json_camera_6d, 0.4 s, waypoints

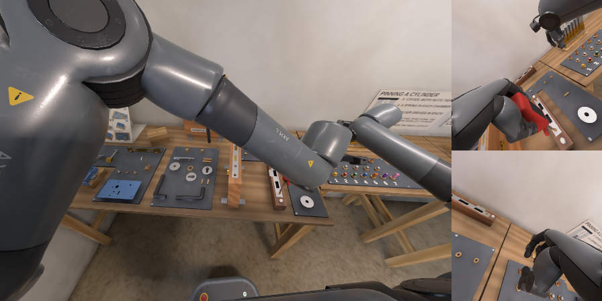R 483 -35 667, 0 70 71, 32 -67 67, 8, tips 18 29 108, 25 63 109, 6 44 75, -13 40 66. L 222 51 498, 1 71 71, -15 70 -70, 35, tips 17 -21 123, 26 -72 125, 6 -72 125, -14 -43 56. Base. Camera 612, 0 -70 -71
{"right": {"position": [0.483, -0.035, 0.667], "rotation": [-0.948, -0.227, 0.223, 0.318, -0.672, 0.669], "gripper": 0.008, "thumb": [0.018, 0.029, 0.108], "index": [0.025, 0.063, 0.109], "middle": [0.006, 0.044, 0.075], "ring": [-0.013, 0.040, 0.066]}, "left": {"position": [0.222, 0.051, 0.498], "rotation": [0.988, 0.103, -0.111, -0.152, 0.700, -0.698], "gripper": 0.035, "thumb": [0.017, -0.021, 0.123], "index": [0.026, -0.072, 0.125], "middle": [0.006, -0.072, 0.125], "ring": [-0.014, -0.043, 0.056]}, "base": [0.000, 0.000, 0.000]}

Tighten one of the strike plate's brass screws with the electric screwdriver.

{"right": {"position": [0.483, -0.035, 0.666], "rotation": [-0.948, -0.227, 0.223, 0.318, -0.673, 0.668], "gripper": 0.008, "thumb": [0.018, 0.029, 0.108], "index": [0.025, 0.063, 0.109], "middle": [0.006, 0.044, 0.076], "ring": [-0.013, 0.040, 0.066]}, "left": {"position": [0.222, 0.058, 0.505], "rotation": [0.987, 0.109, -0.117, -0.160, 0.699, -0.697], "gripper": 0.020, "thumb": [0.023, -0.068, 0.102], "index": [0.024, -0.047, 0.116], "middle": [0.006, -0.049, 0.116], "ring": [-0.013, -0.043, 0.056]}, "base": [0.000, 0.000, 0.000]}
